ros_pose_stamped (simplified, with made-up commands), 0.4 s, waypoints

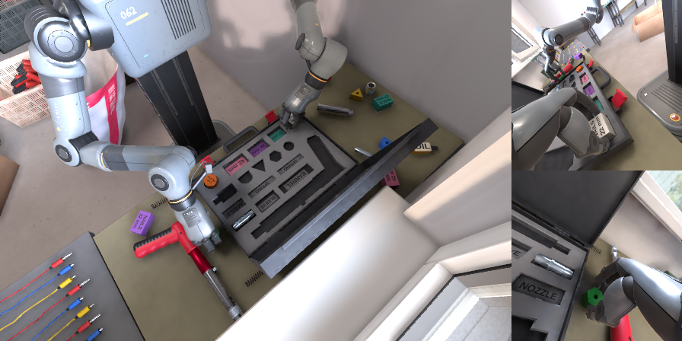R 537 -219 27, 0 0 -100, 97 -23 0, 29, tips 16 24 123, 26 70 125, 6 70 124, -13 40 63. L 407 207 40, -1 0 -100, 0 100 0, 38, tips 17 -19 123, 26 -73 124, 6 -73 124, -14 -43 56. Base. Camera 793 -200 758, -39 24 -89, 63 77 -7
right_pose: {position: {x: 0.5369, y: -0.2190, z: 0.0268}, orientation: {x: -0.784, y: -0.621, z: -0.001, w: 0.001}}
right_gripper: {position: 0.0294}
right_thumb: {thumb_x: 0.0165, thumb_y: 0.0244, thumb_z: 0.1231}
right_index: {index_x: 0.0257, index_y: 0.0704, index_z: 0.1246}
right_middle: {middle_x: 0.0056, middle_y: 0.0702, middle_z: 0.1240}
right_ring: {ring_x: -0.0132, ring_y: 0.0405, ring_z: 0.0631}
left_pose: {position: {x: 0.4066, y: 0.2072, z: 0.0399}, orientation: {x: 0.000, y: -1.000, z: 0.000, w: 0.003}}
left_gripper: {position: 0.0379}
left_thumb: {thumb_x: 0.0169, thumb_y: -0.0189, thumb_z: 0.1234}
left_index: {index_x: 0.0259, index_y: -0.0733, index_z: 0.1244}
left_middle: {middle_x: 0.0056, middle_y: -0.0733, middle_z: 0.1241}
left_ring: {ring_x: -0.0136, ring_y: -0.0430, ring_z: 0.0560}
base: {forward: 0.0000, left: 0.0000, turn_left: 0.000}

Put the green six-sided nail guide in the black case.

right_pose: {position: {x: 0.5358, y: -0.2148, z: 0.0563}, orientation: {x: -0.778, y: -0.628, z: -0.001, w: 0.001}}
right_gripper: {position: 0.0143}
right_thumb: {thumb_x: 0.0176, thumb_y: 0.0367, thumb_z: 0.1206}
right_index: {index_x: 0.0247, index_y: 0.0637, index_z: 0.1235}
right_middle: {middle_x: 0.0056, middle_y: 0.0643, middle_z: 0.1221}
right_ring: {ring_x: -0.0132, ring_y: 0.0405, ring_z: 0.0590}
left_pose: {position: {x: 0.4070, y: 0.2072, z: 0.0420}, orientation: {x: 0.000, y: -1.000, z: 0.000, w: 0.003}}
left_gripper: {position: 0.0403}
left_thumb: {thumb_x: 0.0169, thumb_y: -0.0178, thumb_z: 0.1234}
left_index: {index_x: 0.0259, index_y: -0.0744, index_z: 0.1244}
left_middle: {middle_x: 0.0056, middle_y: -0.0743, middle_z: 0.1241}
left_ring: {ring_x: -0.0134, ring_y: -0.0431, ring_z: 0.0561}
base: {forward: 0.0001, left: 0.0000, turn_left: 0.000}
